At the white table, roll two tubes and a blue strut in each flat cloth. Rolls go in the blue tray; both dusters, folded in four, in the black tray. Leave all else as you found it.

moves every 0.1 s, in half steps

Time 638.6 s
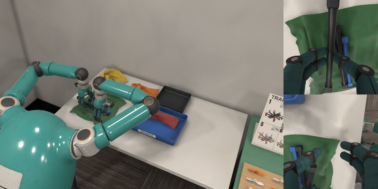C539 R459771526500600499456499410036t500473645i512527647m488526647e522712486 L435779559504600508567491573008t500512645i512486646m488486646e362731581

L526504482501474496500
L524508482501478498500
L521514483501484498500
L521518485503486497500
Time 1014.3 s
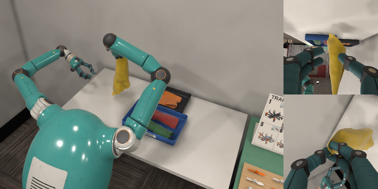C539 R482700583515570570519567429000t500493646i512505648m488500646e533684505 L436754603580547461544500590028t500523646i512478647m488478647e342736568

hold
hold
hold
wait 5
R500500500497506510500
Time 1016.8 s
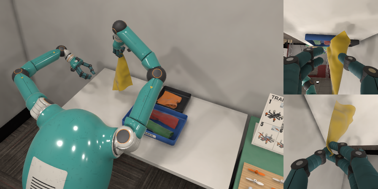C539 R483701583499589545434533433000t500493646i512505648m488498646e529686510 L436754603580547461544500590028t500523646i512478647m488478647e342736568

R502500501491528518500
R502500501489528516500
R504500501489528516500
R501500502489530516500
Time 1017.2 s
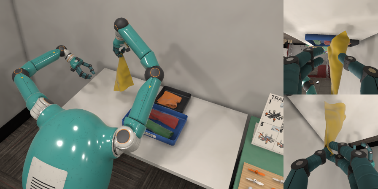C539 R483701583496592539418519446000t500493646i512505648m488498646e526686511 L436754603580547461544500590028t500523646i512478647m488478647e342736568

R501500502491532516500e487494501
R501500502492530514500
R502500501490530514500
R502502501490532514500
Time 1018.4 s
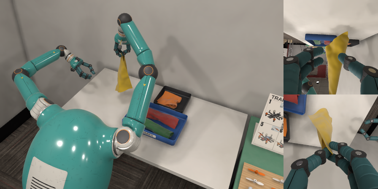C539 R484701584492596526401488511000t500493646i512505648m488498646e519686514 L436754602580547461544500590028t500523646i512478647m488478647e342736568

R502502501493534510500
R502498501493534510500
R504500501493534510500
R504500501495534509500
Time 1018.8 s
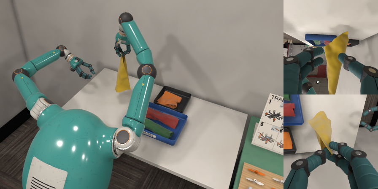C539 R485701584490597523410482540000t500493646i512504648m488498646e518685514 L436754603580547461544500590028t500523646i512478647m488478647e342736568

R502502501495534509500
R502500501495534509500
R501500502495534509500
R501500502495534511500
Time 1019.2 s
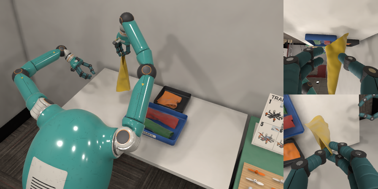C539 R485701584489597522424478561000t500494646i512504648m488498646e517685514 L436754603580547461544500590028t500523646i512478647m488478647e342736568

R502502501495534511500
R502502501493534509500
R502500501493534509500e497496497
R500500500495534509500
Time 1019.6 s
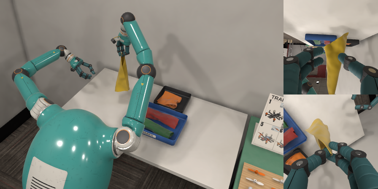C539 R486702585487597521444476579000t500494646i512504648m488498646e517685514 L436754603580547461544500590028t500523646i512478647m488478647e342736568

R502500501495532509500
R504502501493532509500
R502500501493534509500
R502500501493534509500
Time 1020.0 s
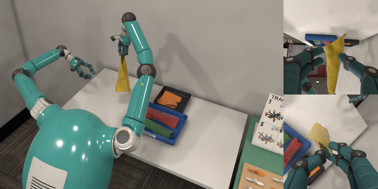C539 R486702585486597520467477592000t500494646i512504648m488498646e517685514 L436754603580547461544500590028t500523646i512478647m488478647e342736568

R502500501493532509500
R502502501493532509500
R502502501493532509500
R502500501493532509500e499494496
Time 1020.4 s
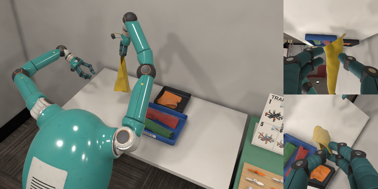C539 R487702585484597518491480598000t500494645i512504648m488499646e517686515 L436754603580547461544500590028t500523646i512478647m488478647e342736568

R502500501494532507500
R502500501494532507500
R502502501494530507500
R504500501494530507500
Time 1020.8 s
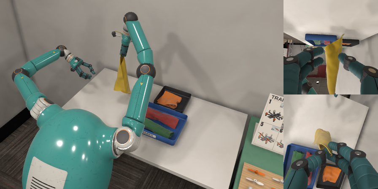C539 R487702585483597518512484598000t500494645i512503648m488499646e517685514 L436754603580547461544500590028t500523646i512478647m488478647e342736568

R504500501494530507500
R502500501492530506500
R502502501492530506500
R499502502494530507500t500526484
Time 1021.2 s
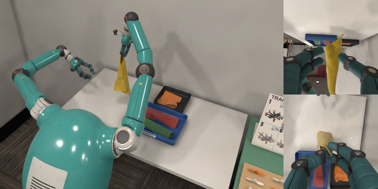C539 R487702585482597516537491592000t500494645i512502647m488499646e516685515 L436754603580547461544500590028t500523646i512478647m488478647e342736568

R502500501494530507500
R502500501492528506500
R502500501492526506500
R502500501495526505500
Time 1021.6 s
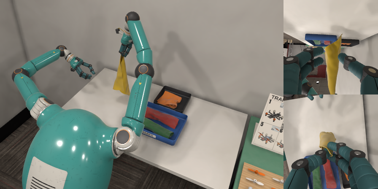C539 R488702585481597515556498583000t500495645i512502647m488499646e515685515 L436754603580547461544500590028t500523646i512478647m488478647e342736568

R502500501495528505500
R502500501493526504500
R500502500493526504500
R499502502493526504500
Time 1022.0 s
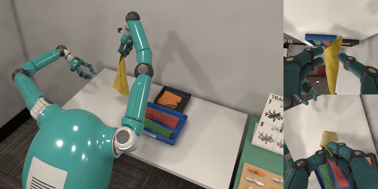C539 R488703585481597514571504570000t500495645i512502647m488499646e514685516 L436754603580547461544500590028t500523646i512478647m488478647e342736568

R502500501495524505500
R502500501495524505500
R502500501495522505500
R502500501495514503500
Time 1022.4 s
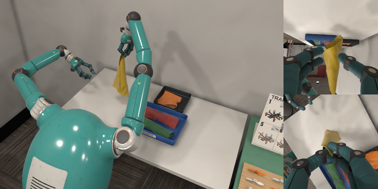C539 R488703585479597513581510557000t500495645i512502647m488499646e513686516 L436754602580547461544500590028t500523646i512478647m488478647e342736568

hold
R500500500
hold
hold
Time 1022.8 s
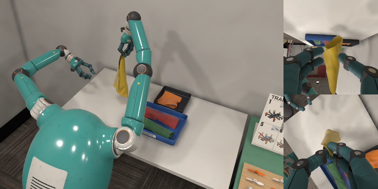C539 R488703585479597513582510556000t500495645i512502647m488499646e513686516 L436754603580547461544500590028t500523646i512478647m488478647e342736568

hold
hold
hold
hold
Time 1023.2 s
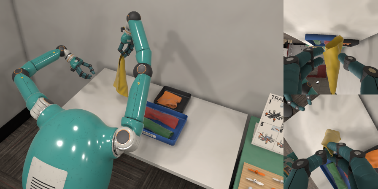C539 R488703585479597513582510557000t500495645i512502647m488499646e513686516 L436754603580547461544500590028t500523646i512478647m488478647e342736568

hold
hold
hold
hold
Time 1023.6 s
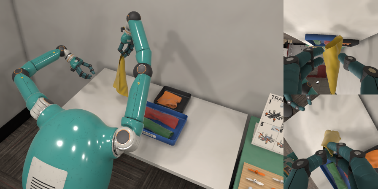C539 R488703585479597513582510557000t500495645i512502647m488499646e513686516 L436754603580547461544500590028t500523646i512478647m488478647e342736568

hold
hold
hold
hold
R499500498499504502500
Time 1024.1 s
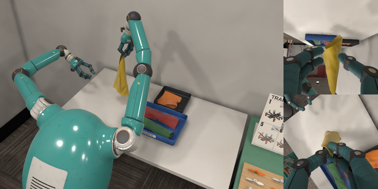C539 R488703585479597513582510556000t500495645i512502647m488499646e513686516 L436754603580547461544500590028t500523646i512478647m488478647e342736568

R497498497496508505500e504496493
R495498495495512509500
R493498494495514511500
R495500495495514511500
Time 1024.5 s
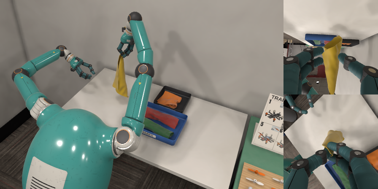C539 R487702584474596511586518548000t500495645i512502647m488499646e515685515 L436754602580547461544500590028t500523646i512478647m488478647e342735568

R493500494495514511500
R494498492494516513500
R492498491492518514500
R492498491492518514500
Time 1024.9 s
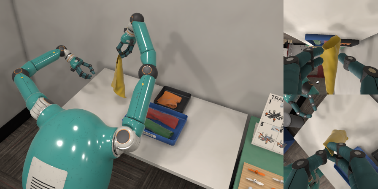C539 R485702582466594510589528537000t500496645i512502647m488499646e519686515 L436754602580547461544500590028t500523646i512478647m488478647e342735568

R494498492492518514500
R494500492492520514500
R494500492494520515500
R492498491491518516500
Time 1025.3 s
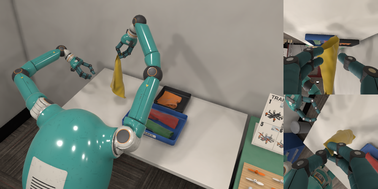C539 R484702581458590511589539522000t500496645i512502647m488499646e525687513 L436754603580547461544500590028t500523646i512478647m488478647e342735568

R494498492487516517500
R493500494485516516500
R495500495487516515500
R496500493488514513500e514502494
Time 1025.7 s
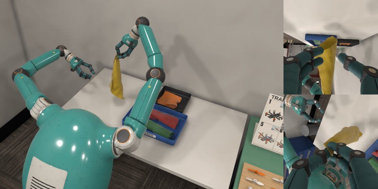C539 R482701579449585507586551507000t500496645i512502647m488499646e528689513 L436754603580547461544500590028t500523646i512478647m488478647e342735568

R496500493487512515500
R495500495487512515500
R497500495488514513500
R495500495490512512500
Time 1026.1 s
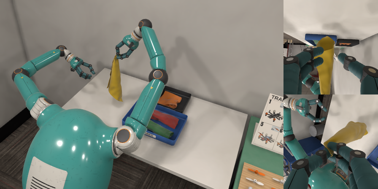C539 R481701578441580505580559494000t500496645i512502647m488499646e532690512 L436754603580547461544500590028t500523646i512478647m488478647e342736568

R495500495491510510500
R497500495491508510500e512514501
R499500498493508509500
hold
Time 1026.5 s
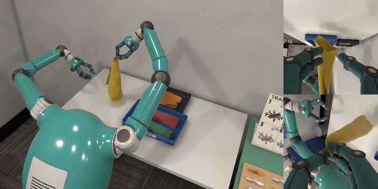C539 R480701577436577505576564487000t500496645i512502647m488499646e535693511 L436754603580547461544500590028t500523646i512478647m488478647e342736568

hold
R500500500498500499500
R500500500
hold
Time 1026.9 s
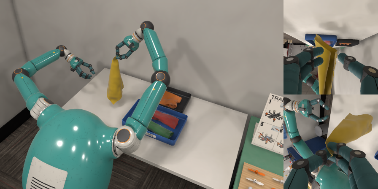C539 R480701577436577504576564486000t500496645i512502647m488499646e534693511 L436754603580547461544500590028t500523646i512478647m488478647e342736568

hold
hold
hold
hold
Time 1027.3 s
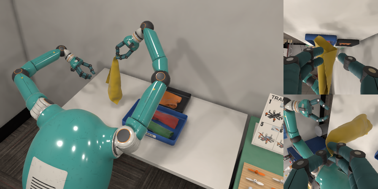C539 R480701577436577504576564486000t500496645i512502647m488499646e534693511 L436754603580547461544500590028t500523646i512478647m488478647e342736568

hold
hold
hold
hold
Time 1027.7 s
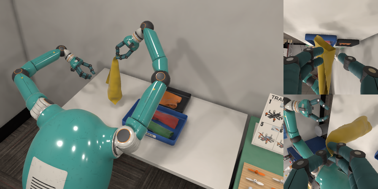C539 R480701577436577504576564486000t500496645i512502647m488499646e534693511 L436754603580547461544500590028t500523646i512478647m488478647e342736568

hold
hold
hold
hold
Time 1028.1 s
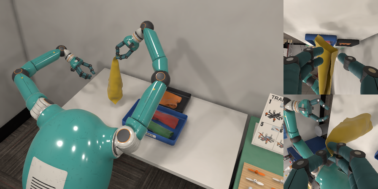C539 R480701577436577504576564486000t500496645i512502647m488499646e534693511 L436754603580547461544500590028t500523646i512478647m488478647e342736568

hold
hold
hold
hold
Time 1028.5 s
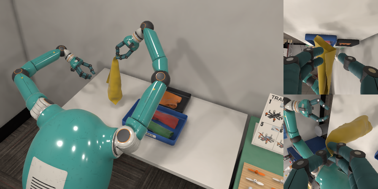C539 R480701577436577504576564486000t500496645i512502647m488499646e534693511 L436754603580547461544500590028t500523646i512478647m488478647e342736568

hold
hold
hold
hold
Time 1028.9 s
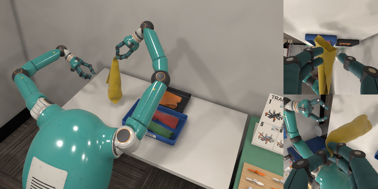C539 R480701577436577504576564486000t500496645i512502647m488499646e534693511 L436754603580547461544500590028t500523646i512478647m488478647e342736568

hold
hold
hold
hold
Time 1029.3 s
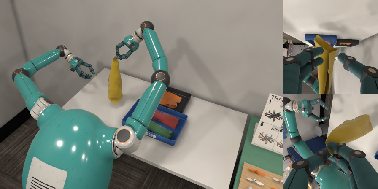C539 R480701577436577504576564486000t500496645i512502647m488499646e534693511 L436754603580547461544500590028t500523646i512478647m488478647e342736568

hold
hold
hold
hold
